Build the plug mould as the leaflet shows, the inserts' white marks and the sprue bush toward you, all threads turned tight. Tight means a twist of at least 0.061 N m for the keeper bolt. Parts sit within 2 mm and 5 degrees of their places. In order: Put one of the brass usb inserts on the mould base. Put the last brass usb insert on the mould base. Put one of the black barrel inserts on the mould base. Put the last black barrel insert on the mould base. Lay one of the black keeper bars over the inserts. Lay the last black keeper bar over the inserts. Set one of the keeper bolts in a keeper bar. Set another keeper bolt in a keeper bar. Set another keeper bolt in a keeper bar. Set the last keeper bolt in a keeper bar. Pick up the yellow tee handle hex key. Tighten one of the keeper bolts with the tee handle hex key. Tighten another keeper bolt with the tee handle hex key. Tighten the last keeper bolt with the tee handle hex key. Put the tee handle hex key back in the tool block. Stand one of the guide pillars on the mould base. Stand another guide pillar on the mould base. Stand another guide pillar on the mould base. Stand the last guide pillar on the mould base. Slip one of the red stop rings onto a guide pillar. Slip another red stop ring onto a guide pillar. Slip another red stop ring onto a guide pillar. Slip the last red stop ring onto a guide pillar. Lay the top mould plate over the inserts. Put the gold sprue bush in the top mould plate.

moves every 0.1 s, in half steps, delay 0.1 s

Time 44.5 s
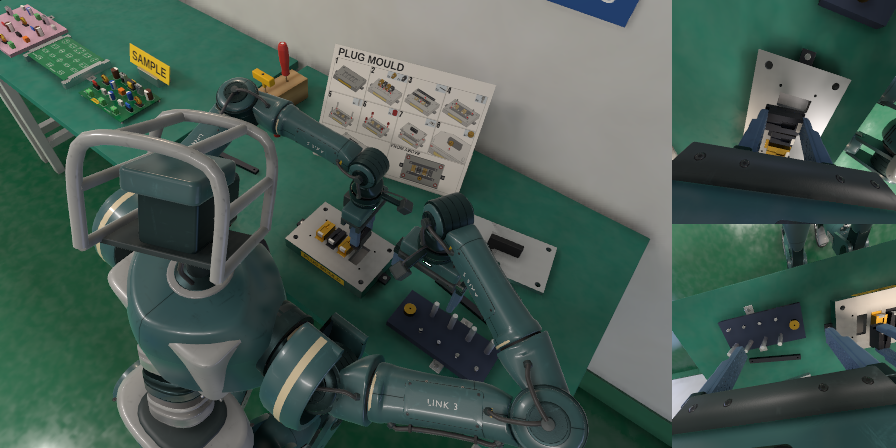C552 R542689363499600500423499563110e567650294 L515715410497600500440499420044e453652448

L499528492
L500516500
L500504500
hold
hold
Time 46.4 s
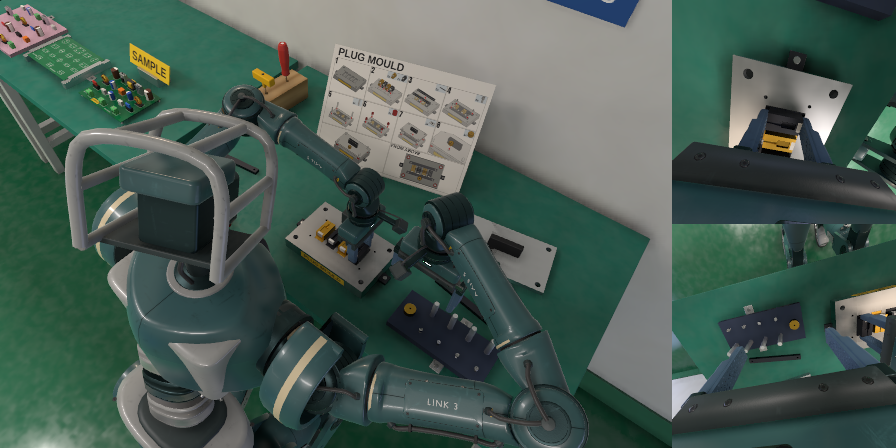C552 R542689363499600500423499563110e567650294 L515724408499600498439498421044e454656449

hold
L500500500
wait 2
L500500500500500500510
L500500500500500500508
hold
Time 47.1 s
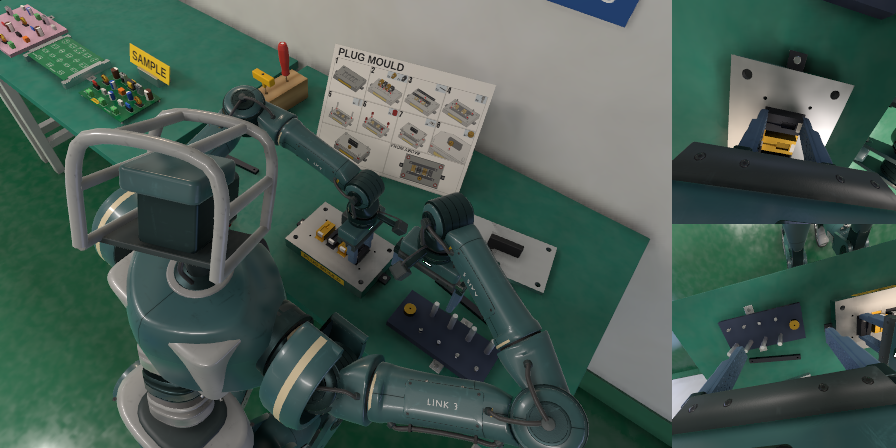C552 R542689363499600500423499563110e567650294 L515725408499600499439499421050e454656449

hold
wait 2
R513506507500508500460 L500476500
R526512519500520500460 L496452502500500500478
R540518528500538498460 L485428515
R547522533500554498460 L467418531
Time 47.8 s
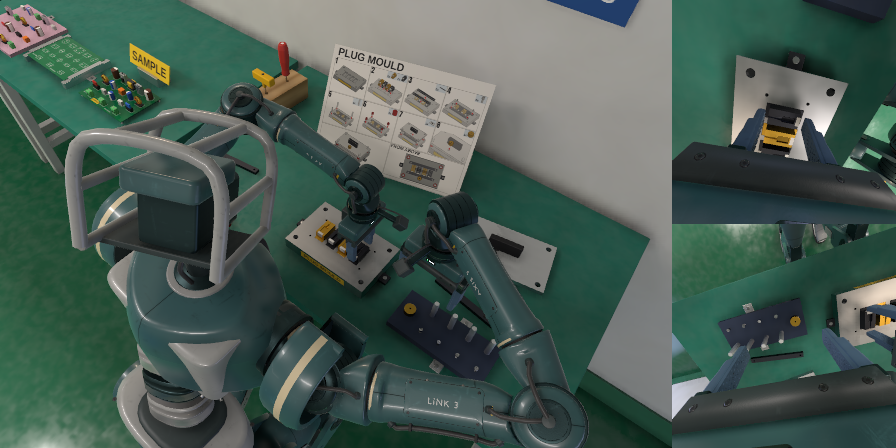C552 R546691366499600500430499572092e568650296 L514718409499600499438499421045e451651449

R549524533500562500460 L443440553
R549524529500568500460e502496516 L423472573500498500500
R550522523500572498460e501496514 L414496584502496500500
R551520517500572498500e501500508 L410508584502496500500e390508540
R551522509500572498500 L410512584500496502500e386512531
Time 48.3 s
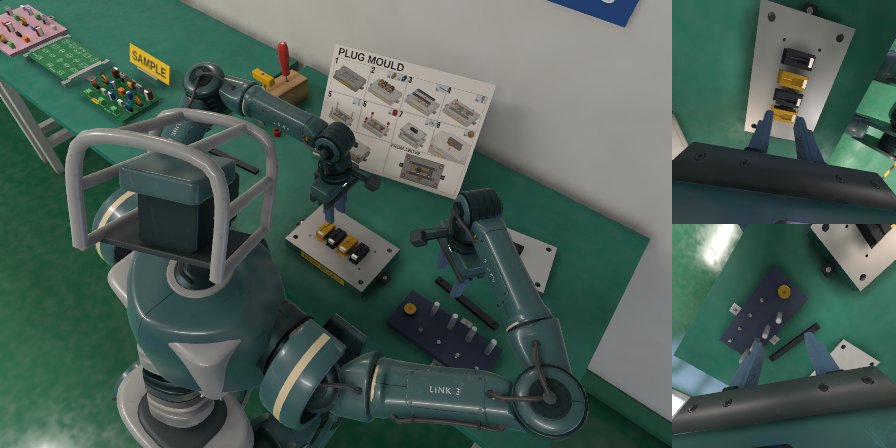C552 R560697374500600500486500599047e569650300 L495707426500600499440499420030e425649460

R552522503500572498500 L412510584500496502500
R555524495500572498500 L409512586502496500500
R557526489500570498500 L409512586502496500500
R551528487500564498500 L412510584502494502500
R549534489500558500500 L411510586502494502500
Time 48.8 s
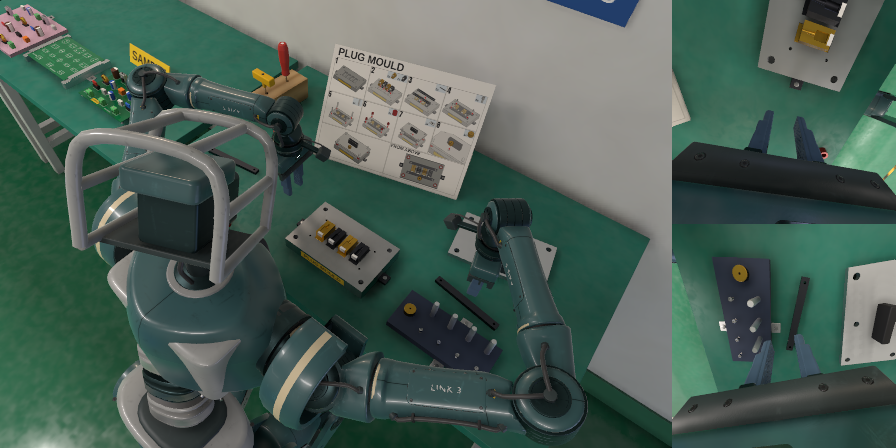C552 R575704373500600500552500586030e569654298 L470710449501600499443499418030e394657463

R541542490500540500500e500510496 L411510586502496500500e404524479
R531548491500520498500 L412510584502496500500
R521554492500508498500 L409510586502496502500
R513558495 L411510586502496502500
R504548498500500500500 L414510584502496500500
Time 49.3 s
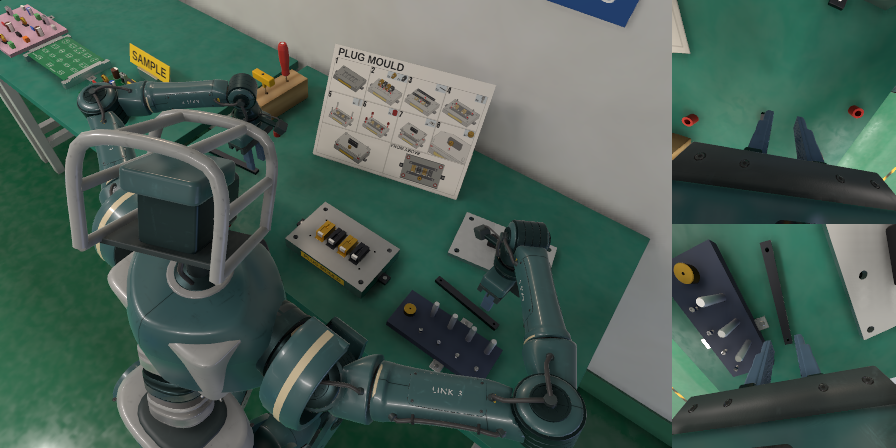C552 R584717371500600500573500569030e570658297 L444713472500600499447499415030e370665456

R500532500 L412510584502496500500
R500516500 L414510582502496502500
R500506500 L420512577502496502500
L438526560
L460538540
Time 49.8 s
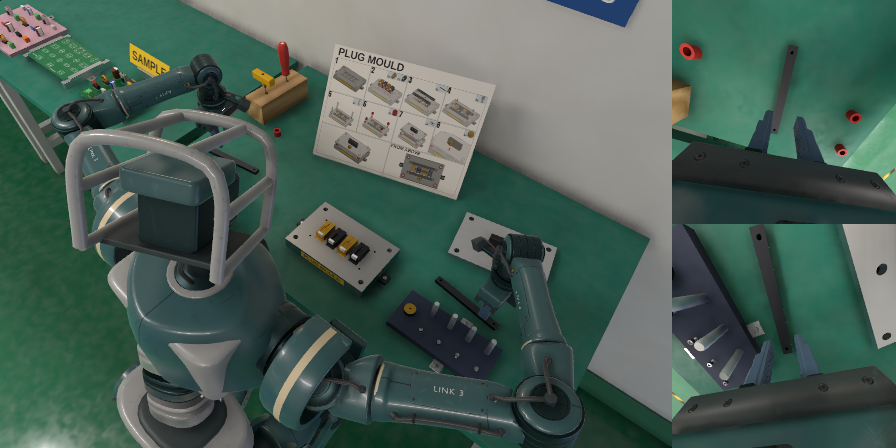C552 R584723371500600500573500569030e571659298 L421717493500600500450500414030e360670449

L482540520
L495534508
L500518502
hold
hold
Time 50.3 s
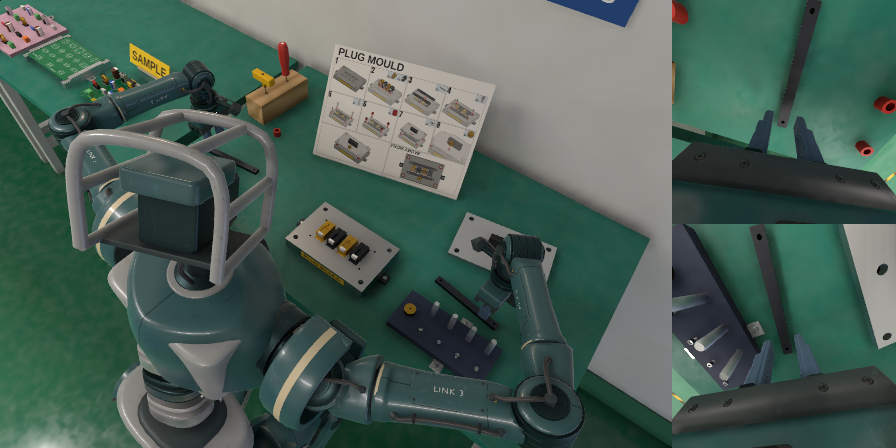C552 R584723371500600500573500569030e571659298 L417725496500600500450500414030e359671449

hold
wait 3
L483520506
L471538513500498500500
L473542511
L485536507
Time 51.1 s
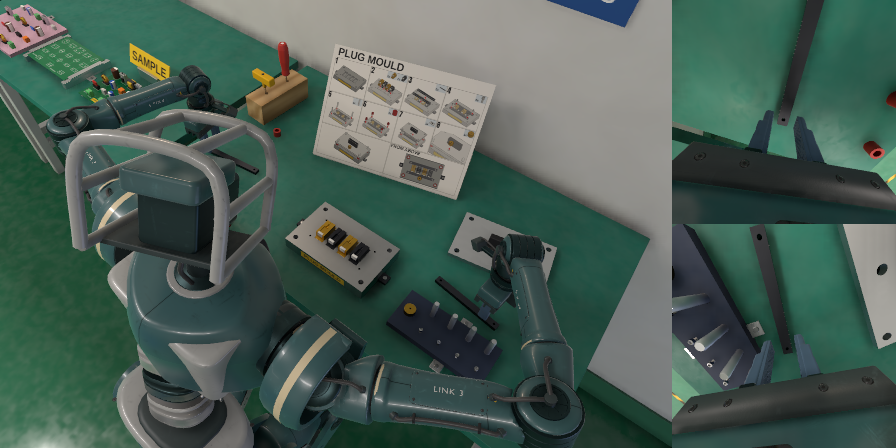C552 R584723371500600500573500569030e571659298 L412731498500600500450500413030e358673448

L494520503
hold
L500500500
L500500500500500498470
hold
hold
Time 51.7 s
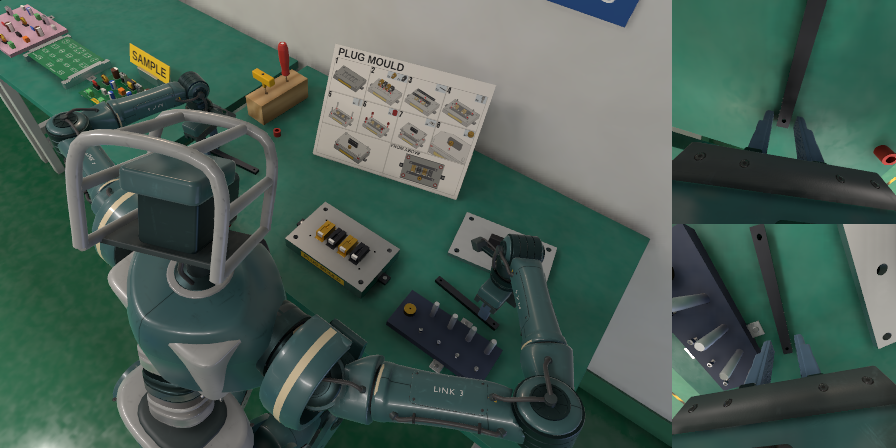C552 R584723371500600500573500569030e571659298 L411734499500600500450500413025e357673447

hold
hold
hold
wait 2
L500478500
L502454498
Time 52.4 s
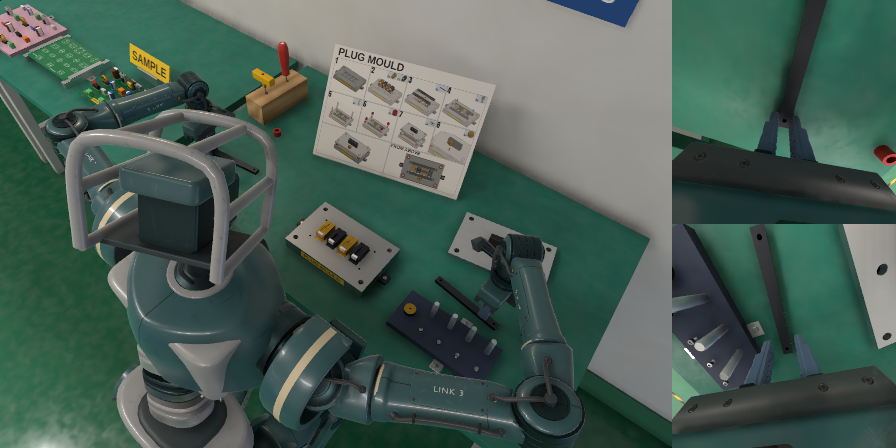C552 R584723371500600500573500569030e571659298 L411732499500600500450500413016e357673447

L507424491500500500500
L514404481e506480501
L532402463
L550412444
L563440430498504500500
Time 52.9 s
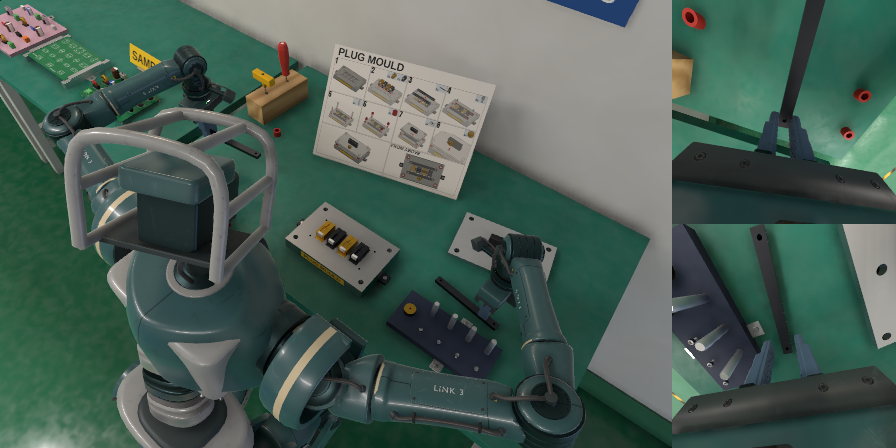C552 R584723371500600500573500569030e571659298 L418709491500600500450500413016e359669448

L574464419498506500500
L579486413498504500500
L581502409498504500500e536476522
L581508409498506500500e546472524
L581508409498506500500e556472527
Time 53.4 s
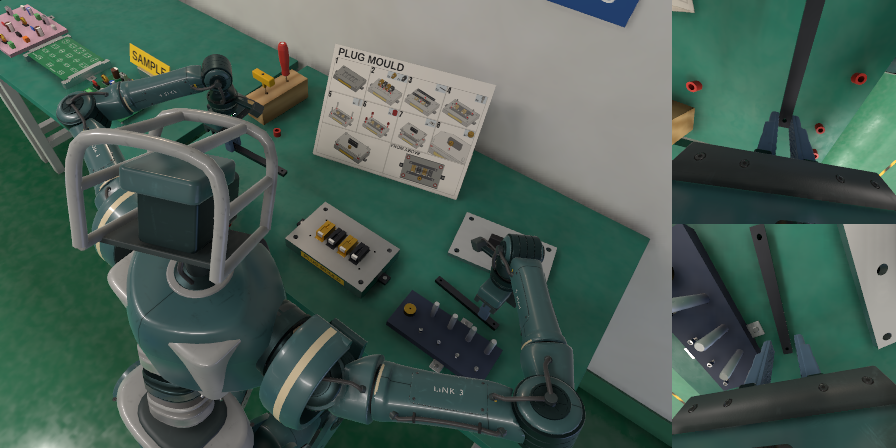C552 R584723371500600500573500569030e571659298 L440705468499600501446500416016e368663454

L581508411498506498500e566472528
L581510411498506498500e576470527
L581510409496506500500e588472526
L581510409496506500500e598472521
L581508411498506498500e603472514
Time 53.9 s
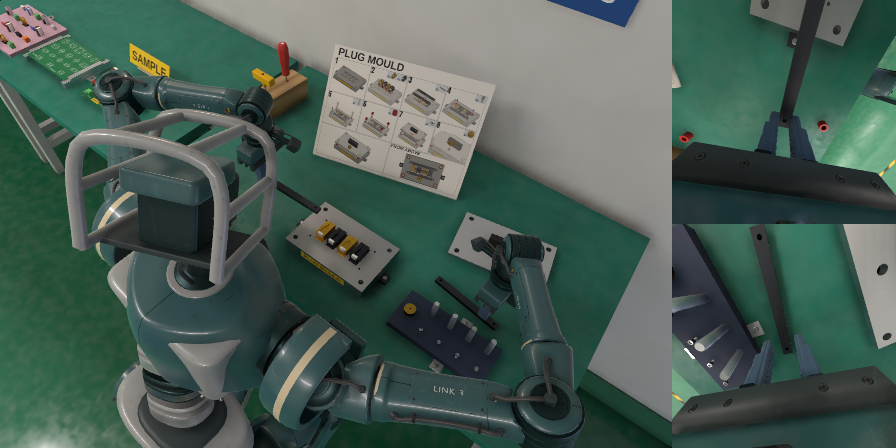C552 R584723371500600500573500569030e571659298 L463707444498600501442499419016e391654462

L579508411498504498500e608474506
L579508413496504500500e611478499
L572512422e603484492
L556526439498502498500
L538538461
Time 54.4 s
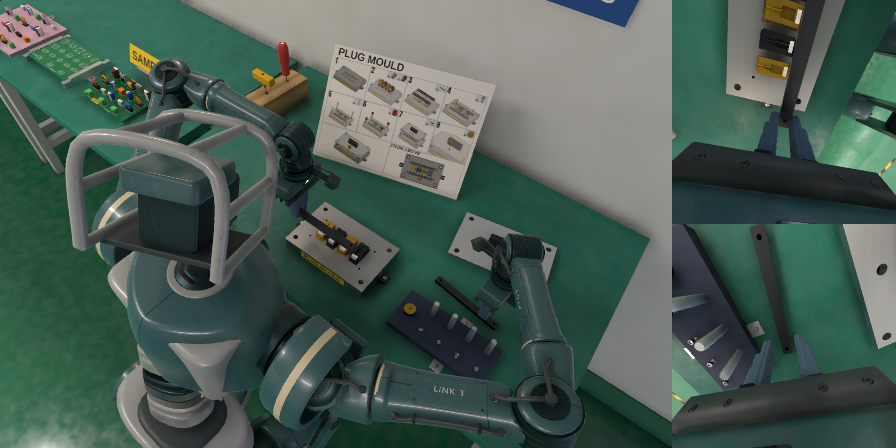C552 R584723371500600500573500569030e571659298 L482711424497600501439499421016e420649461

L520540480
L509530493
L502516498
L500504500
L500500500
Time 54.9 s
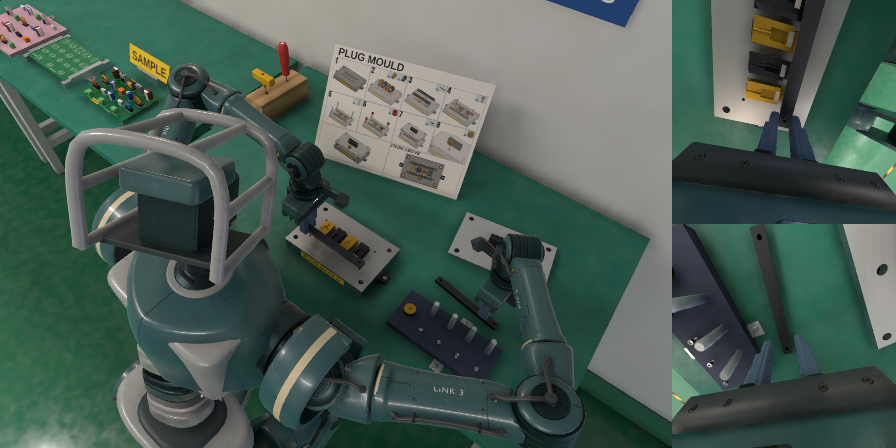C552 R584723371500600500573500569030e571659298 L485718421498600501439500421016e424652461

hold
hold
hold
L500498500498500498500
hold
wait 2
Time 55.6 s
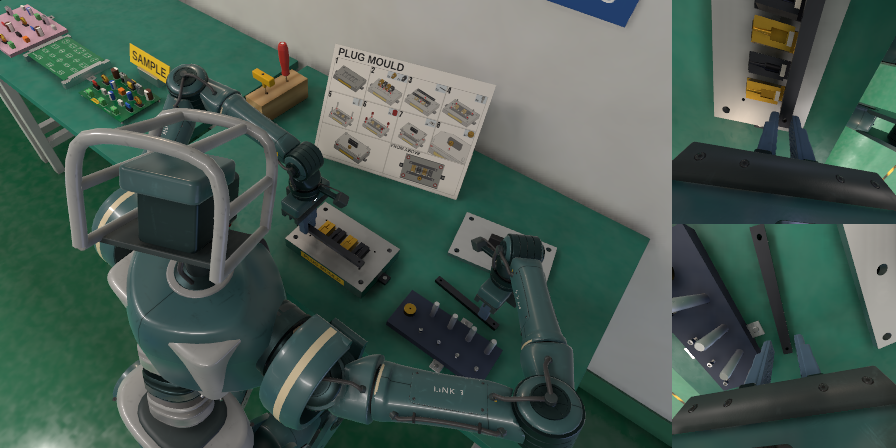C552 R584723371500600500573500569030e571659298 L485718421499600500439500421016e424652462

L502510500494502495500
L502522500491502491500
L500528502
L502524502498500496500
L502514500
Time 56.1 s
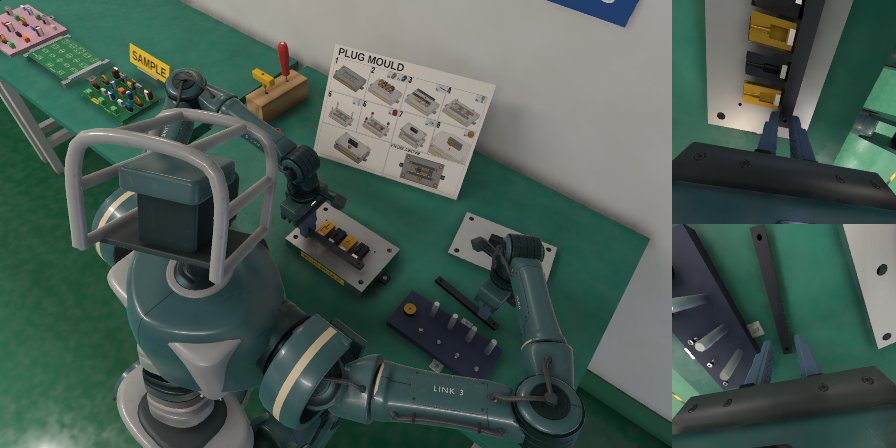C552 R584723371500600500573500569030e571659298 L485724421503600497438499421016e422657463

hold
L500500500
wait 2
L502500500
L502502502
L502504502
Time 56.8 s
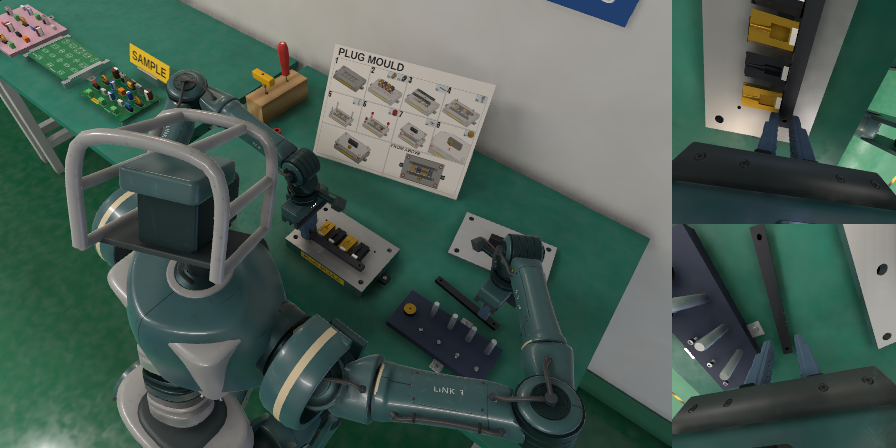C552 R584723371500600500573500569030e571659298 L485725422503600497438499421016e422657463

L502504502
L500502500
hold
hold
hold
L500500500500500500510
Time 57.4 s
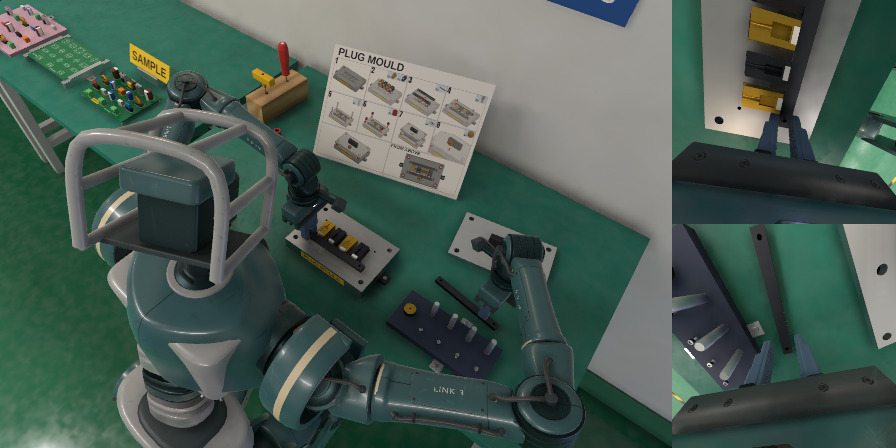C552 R584723371500600500573500569030e571659298 L485725422503600497438499421016e422658463

L500500500500500500508
hold
hold
hold
hold
R513516485 L500476500
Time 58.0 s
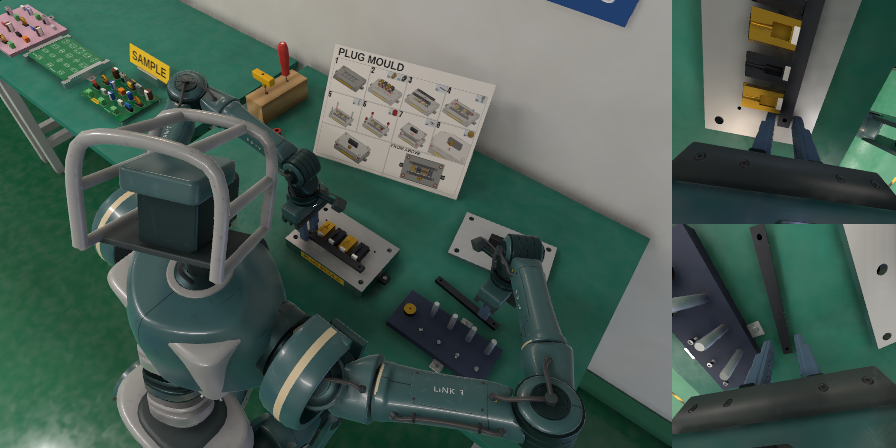C552 R584723371500600500573500569030e571659298 L485725422503600497438499421024e422658463

R525532472 L496450502
R523538474500502500500 L481424510e469460493
R513534485500502500470e501520492 L460408522502500502500
R505518494e501516494 L430418538
L407438549504500502500
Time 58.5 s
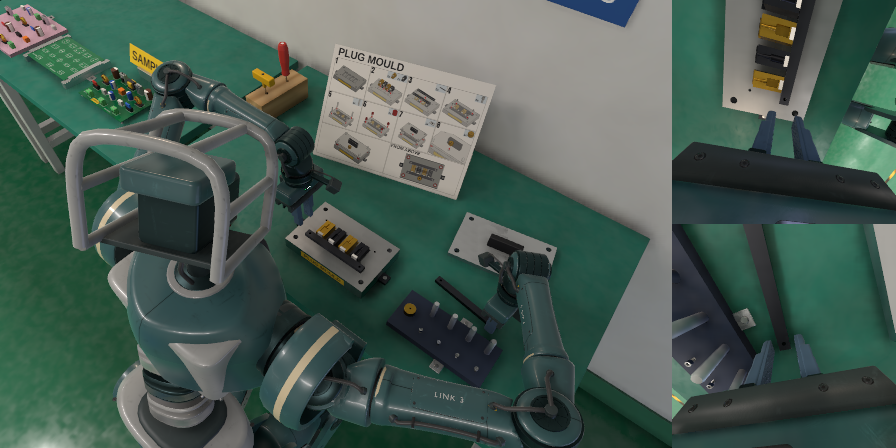C552 R588731366500600500573500568021e570664294 L479707425503600497438500421024e409649462

L396450556504500504500
L396458556504500504500
R500500500 L409466550504500504500
L422470543504500504500
L443478531
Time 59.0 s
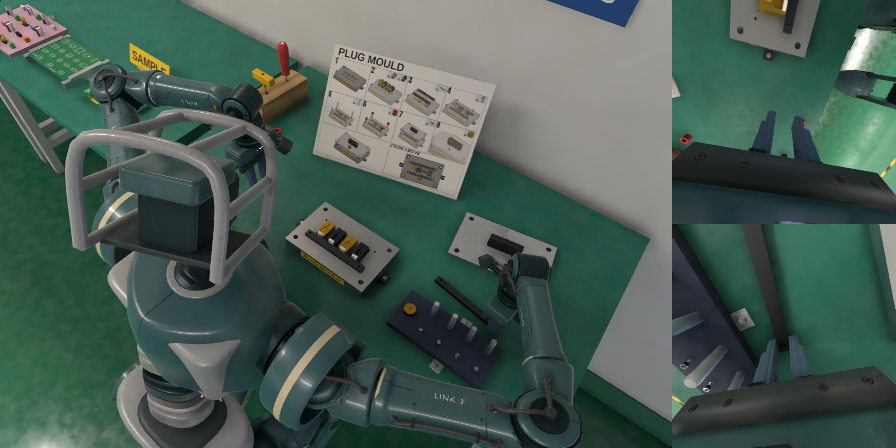C552 R589731366500600500573500568016e570664294 L453695439501600499438500421024e379654458

L464488521
L483494510
L496498504
Le498494498
hold
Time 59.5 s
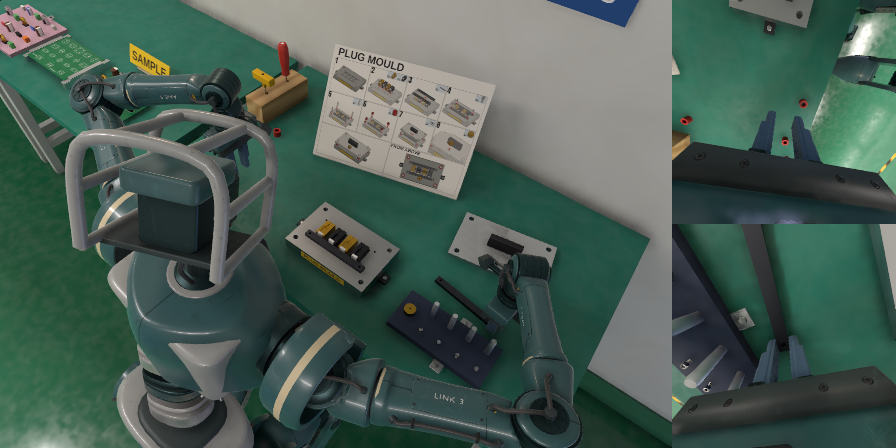C552 R589731366500600500573500568016e570664294 L446692442500600500438500421024e375655456

hold
R500478502
R496452504
R483422512
R467404525
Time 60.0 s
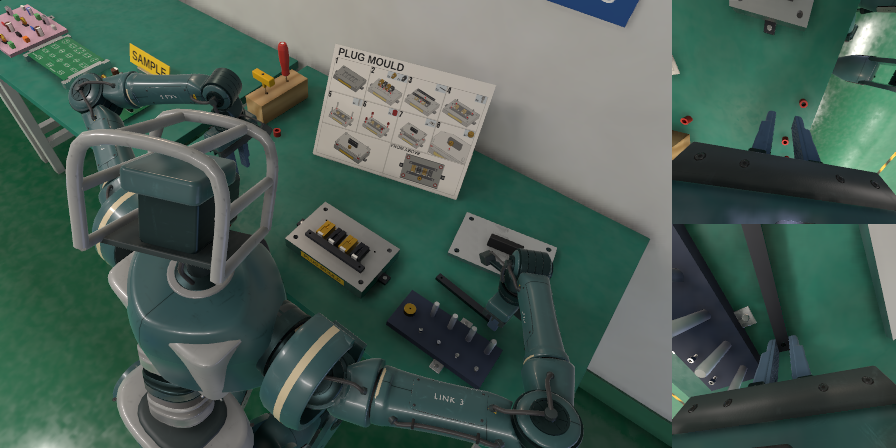C552 R588724366500600500573500568016e570662294 L446692442500600500438500421024e375655456

R444416543500498502500
R422440557500494502500e502458544
R409468566500492500500e503460557
R401486569502492500500e502466566
R399498571502492502500e499470574
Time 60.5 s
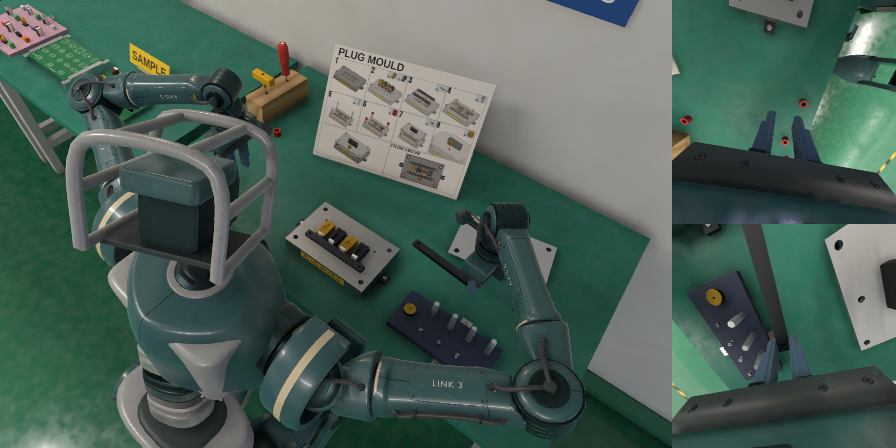C552 R568708380501600499570500571016e570652308 L446692442500600500438500421024e375655456

R401500571502492502500
R399502571502492502500
R399502571502492502500
R403500569502494502500e475476596
R409504566502494502500
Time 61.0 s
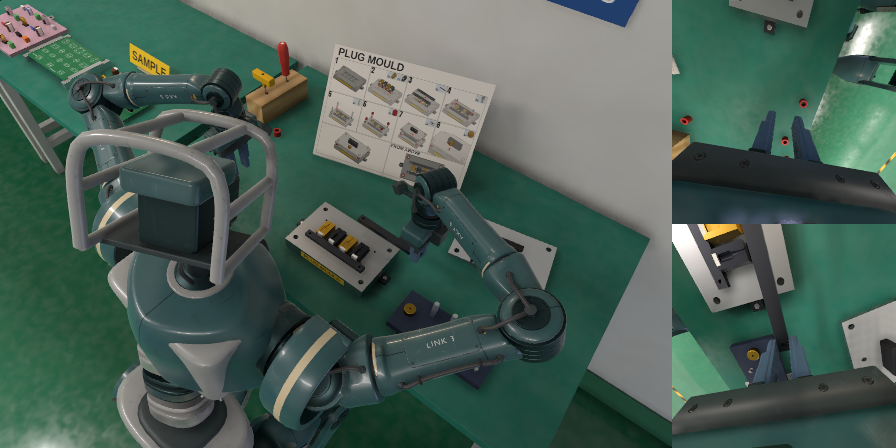C552 R540708399500600499564500576016e566645333 L446692442500600500438500421024e375655456

R431518552502496500500
R453534534
R476538518
R491532507502498502500
R498518502
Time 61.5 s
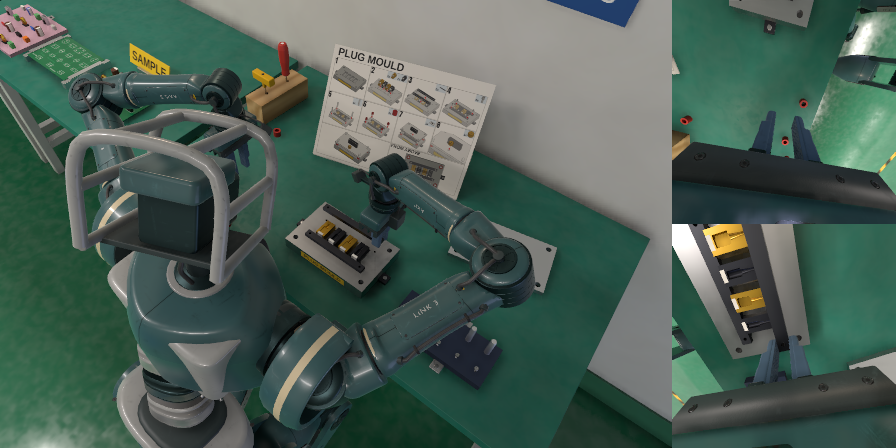C552 R526715409501600499563500578016e563647346 L446692442500600500438500421024e375655456

hold
hold
hold
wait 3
R500510498502502502500
R500522498504502502500
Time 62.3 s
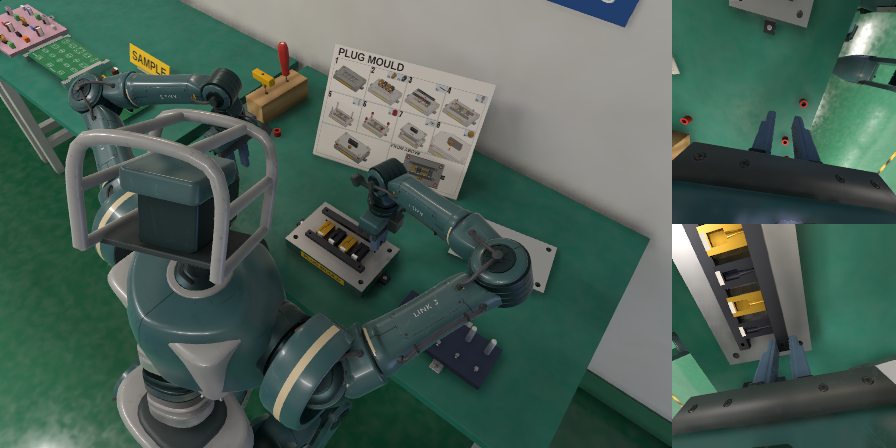C552 R526718409500600500563500578016e563647346 L446692442500600500438500421024e375655456

R500526496
R498522498
R498512500
R498504500
hold
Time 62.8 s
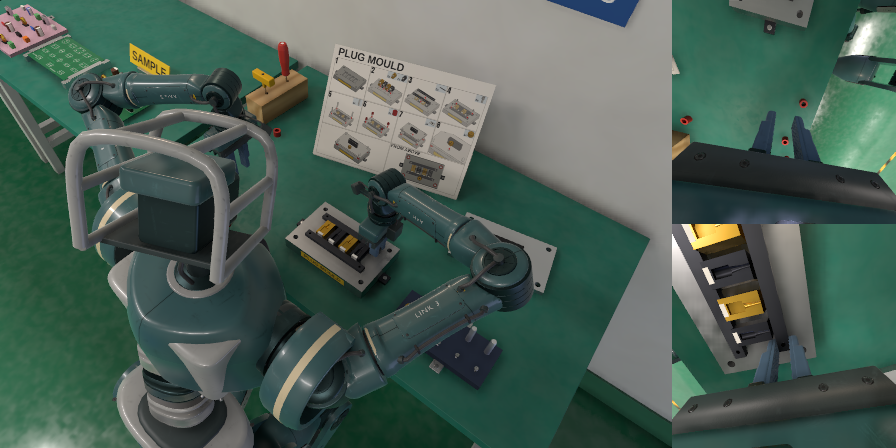C552 R526722409500600501563500578016e564650346 L446692442500600500438500421024e375655456

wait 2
R498500500
R498502498
R498504498
R500504500
R500502500
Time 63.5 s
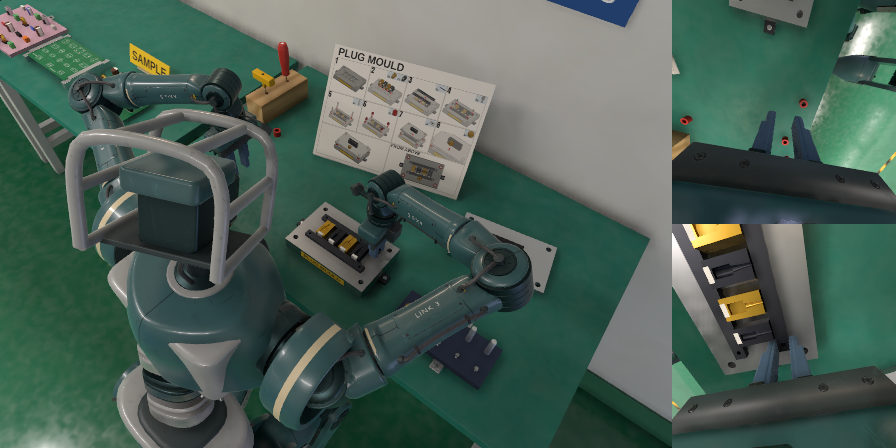C552 R526723408500600501563500578016e564650346 L446692442500600500438500421024e375655456

hold
hold
R500500500500502500510
R500500500500502500508
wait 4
R500478500e497482494
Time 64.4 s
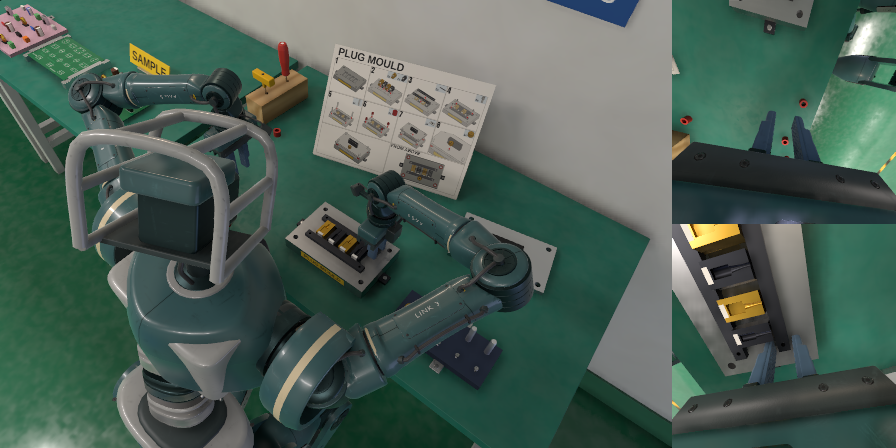C552 R526723408500600501563500577024e564650346 L446692442500600500438500421024e375655456

R502452496500498500496
R516434477500492500500
R532428457500484500500
R546438440498474500500
R551456433498468500500
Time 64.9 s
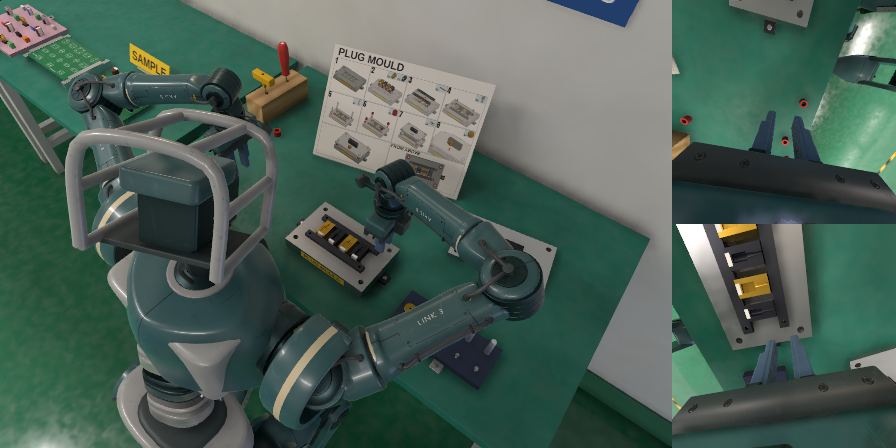C552 R531708402500600501556499583020e566645333 L446692442500600500438500421024e375655456

R544482438498472500500
R533508451498480500500
R521524472
R507528491e503506492
R500518498
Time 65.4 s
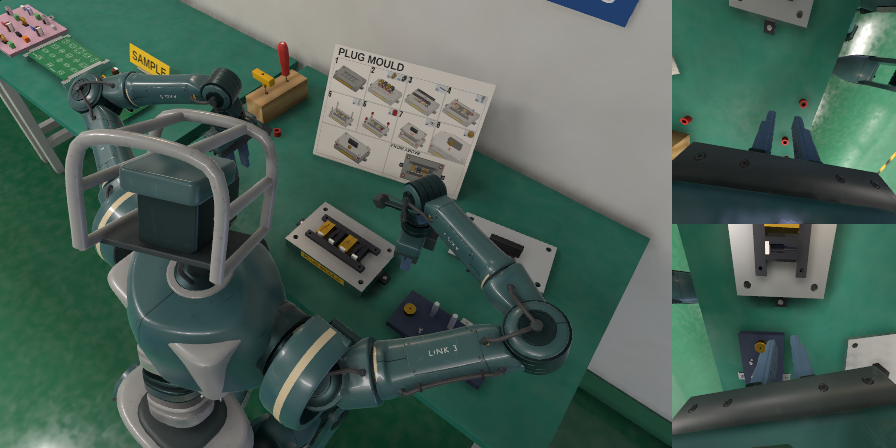C552 R540708389500600500540500592020e570648320 L446692442500600500438500421024e375655456

R500506500
hold
hold
B500500499
B501504493
B503512482
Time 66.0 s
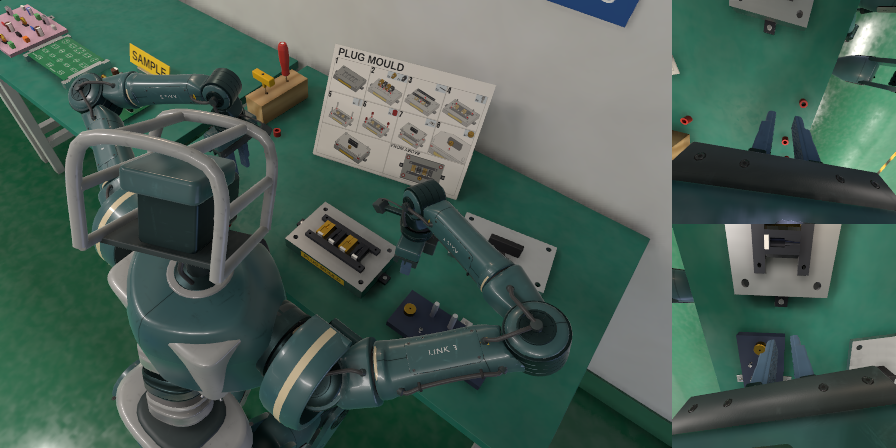C552 R540709389500600500540500591020e569648320 L446692442500600500438500422024e375655457

B506520469
B508525459
B509528453
B509530451
B508529453
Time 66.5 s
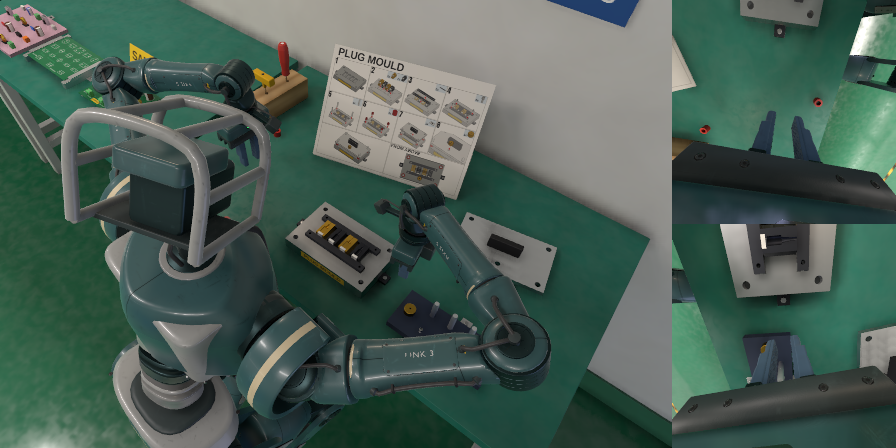C552 R539709386500600500553500585020e557648313 L453692452500600500427500431024e386655479

B507525458
B506519467
B504512479
B502505491
hold
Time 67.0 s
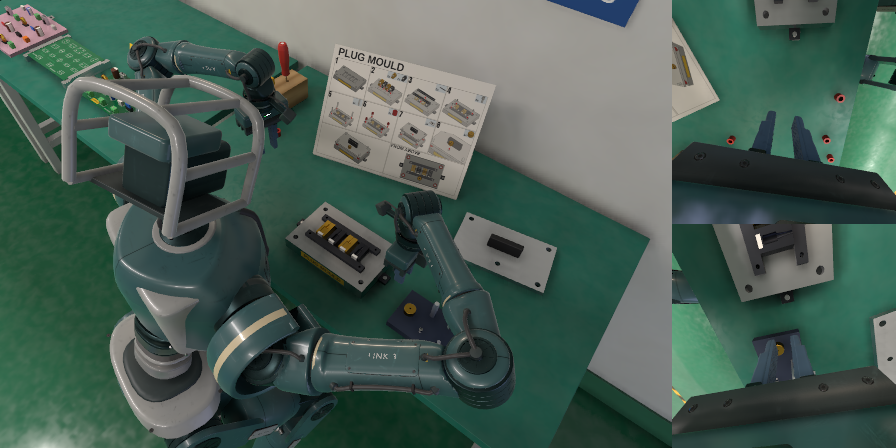C552 R537709383500600500563500577020e547648309 L461692460500600500419500441024e396655492

hold
hold
hold
R503480494
R506466484500502500500 L498500500
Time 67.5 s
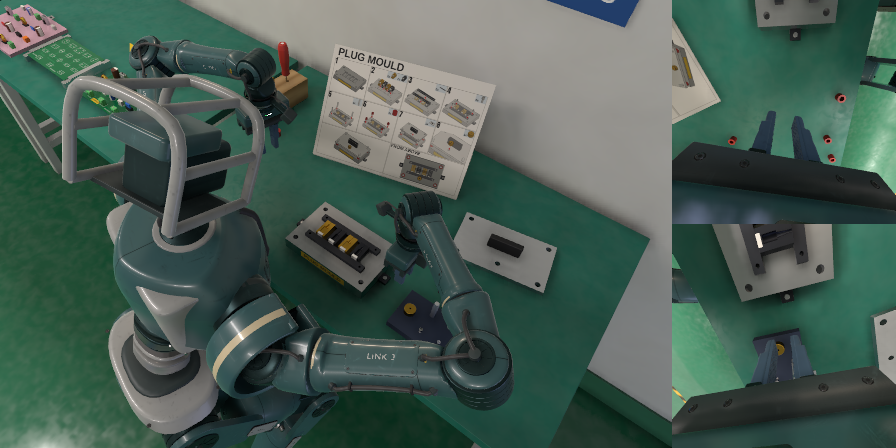C552 R537709383500600500563500578020e547648309 L461692460500600500419500441024e396655492

R518478458500512500500
R529502430500524500500
R534520417500530500500 L500500500
R532530421498528500500
R521540444498518500500
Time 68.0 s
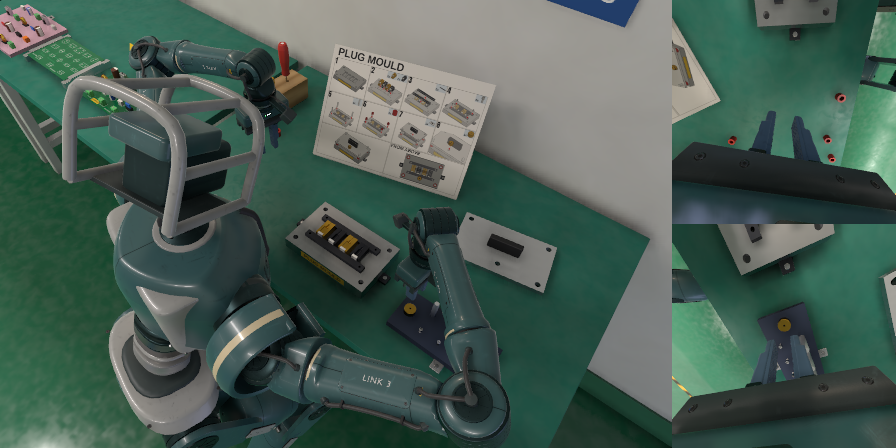C552 R544708367500600501576500565020e543655290 L460692460500600500419500441024e396655492

R513546465500510500500e487522467
R508542483
R505532492
R500518498
hold
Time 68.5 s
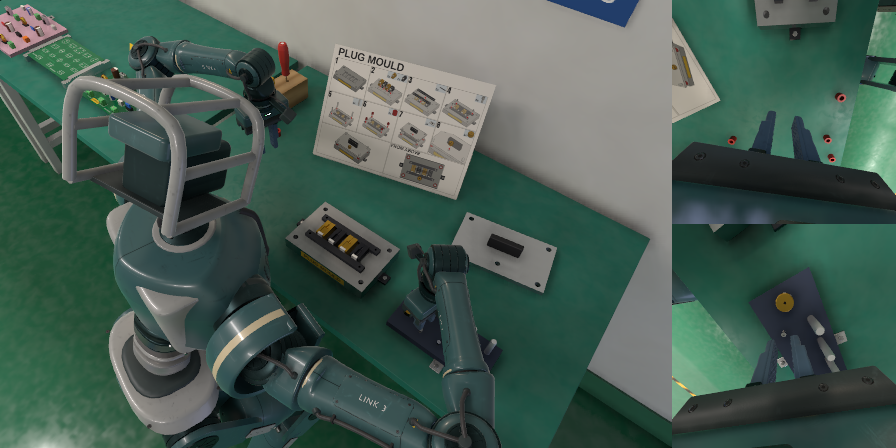C552 R547718360500600500580500559020e541659286 L460692460500600500419500441024e396655492

hold
hold
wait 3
R500520500
R500538500498502500500
R500538500
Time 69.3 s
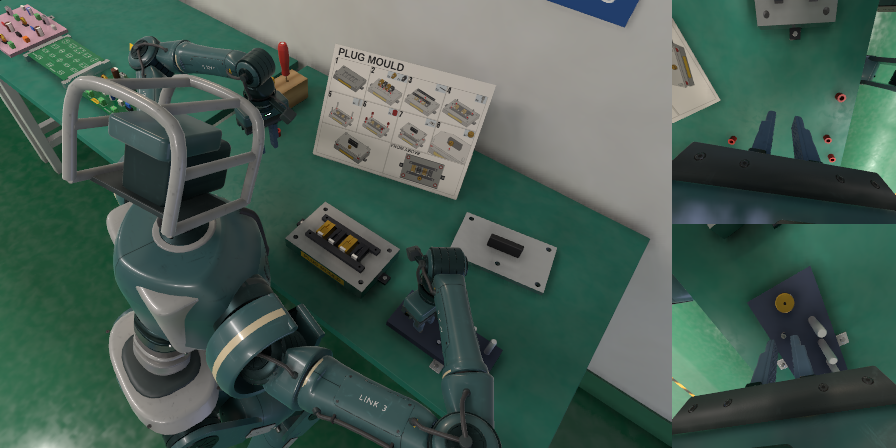C552 R547721360500600500581500559020e542660286 L460692460500600500419500441024e396655492

R500528500
R500518498
hold
R500500500
R500500502500500500480
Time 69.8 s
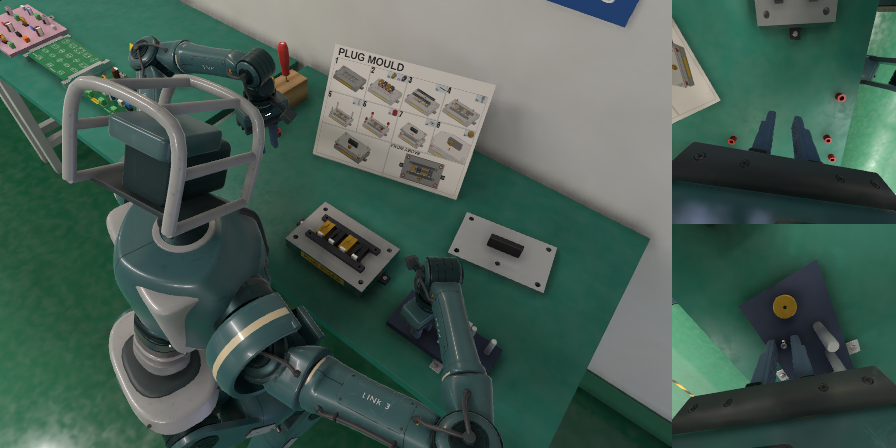C552 R547727360500600499581500559020e542661286 L460692460500600500419500441024e396655492

hold
R500500500
hold
hold
hold
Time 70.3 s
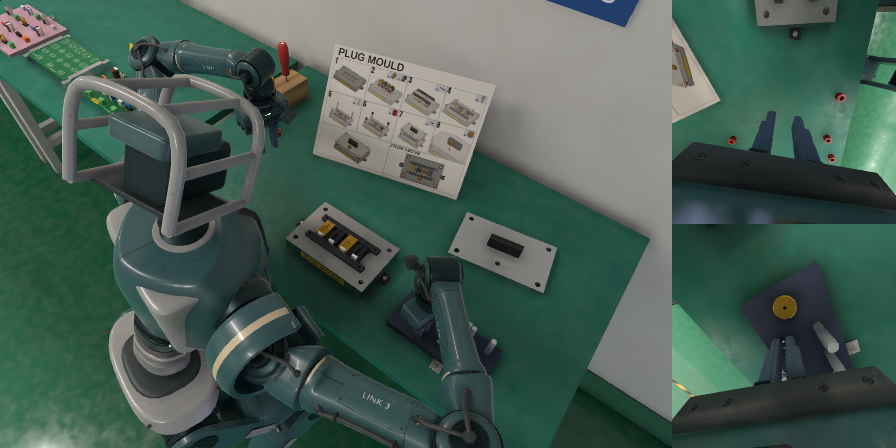C552 R547726360500600499581500559007e543661287 L460692460500600500419500441024e396655492

R500476500 L498500520
R498450502 L494500546
R493422513 L489500573
R483404527e502454522 L487500595502500498500
R467408551500500500500e508440547 L484500609
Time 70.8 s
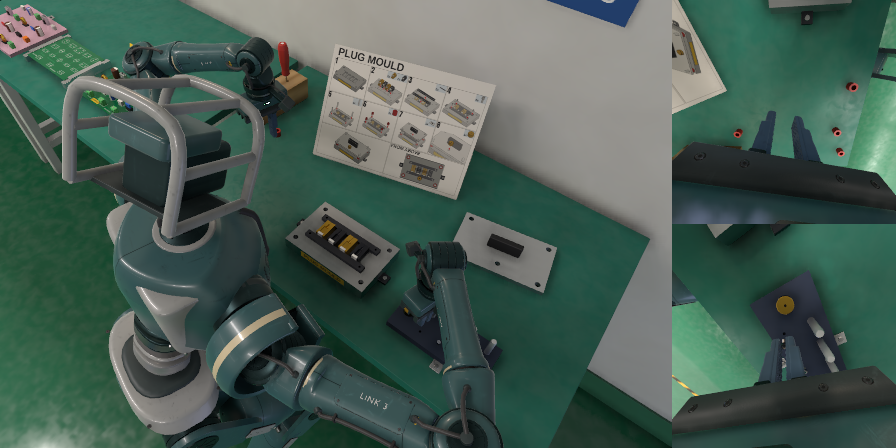C552 R545710363500600500581500559007e542655289 L458692475500600500419500441024e389660492

R451428574e515440574 L482500609
R439458591e517444594 L485502597
R434486598e514454606 L489502577
R430502602e509464613 L493500556
R430508604e503470619 L496498538
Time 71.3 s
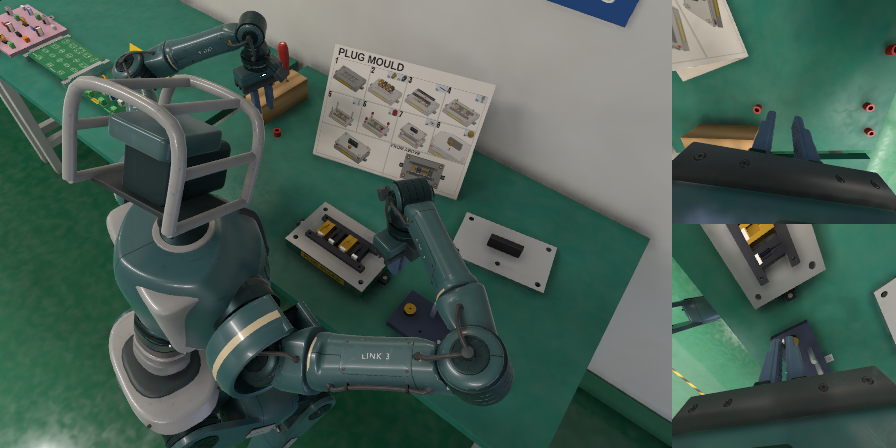C552 R528700388500600499581500559007e546641315 L454693498500600499419500441024e384664491

R430510602e493476620 L498500518
R430512602e483482619 L500500504
R430512602
R432510604
R434510600
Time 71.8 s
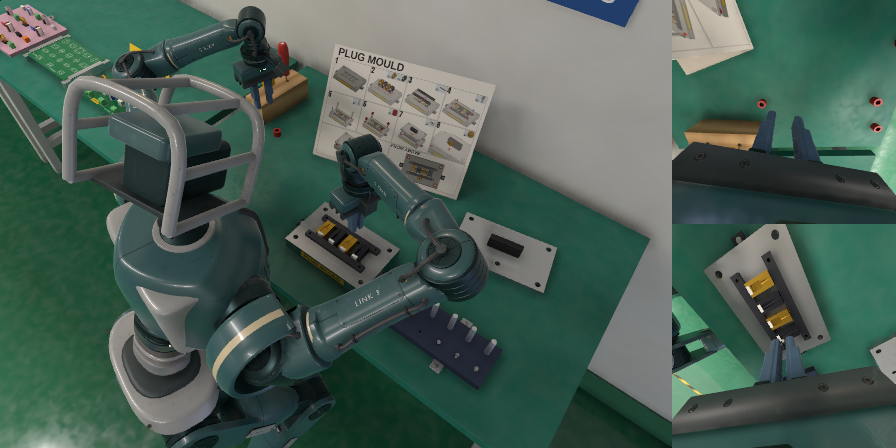C552 R508703415500600499581501559007e539637349 L453693501500600500419500441024e384664491

R439514593
R453526572
R469540549
R486542525502502498500e487512529
R495534510
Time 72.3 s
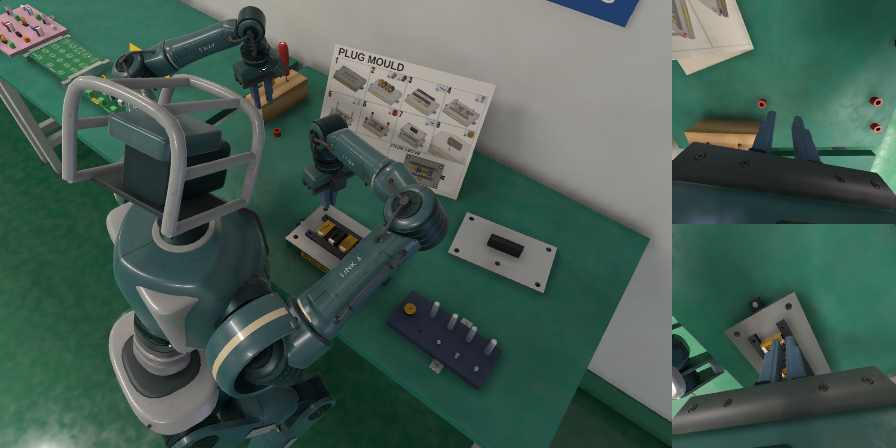C552 R497711432500600499581500558007e531641368 L453693501500600500419500441024e384664491

R500518502502500500500
hold
hold
hold
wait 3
R498512498500500498500
